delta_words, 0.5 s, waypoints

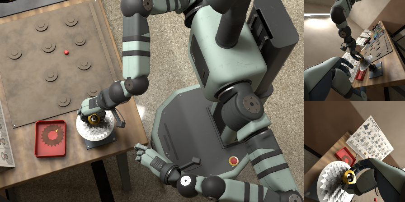R -170 1460 521, 0 100 0, -100 0 -4, 37, tips 15 13 105, 21 62 105, 5 63 105, -9 36 47. L -2 1422 380, -38 88 29, 70 47 -54, 38, tips 13 -5 96, 13 -75 97, 5 -36 62, -8 -34 56. Base. Camera 2453, 1 93 37, 100 -1 0

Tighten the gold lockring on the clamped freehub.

R near 1 tipaway 0 open 7t499497500i500504500m500503500r500499503 L near 1 tipaway 0 close 1t500500499i500500500m500500500r500500500 B500500500
